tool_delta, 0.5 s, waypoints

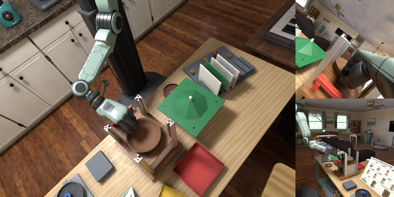R -193 709 302, 36 90 -24, 76 -44 -49, 0, tips 20 44 148, 27 64 151, 6 61 148, -16 64 146. Base. Camera 915, -15 85 51, 98 18 0

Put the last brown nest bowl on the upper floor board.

R500500500500500500509t500493500i500507499m500506500r500506500 B500500500
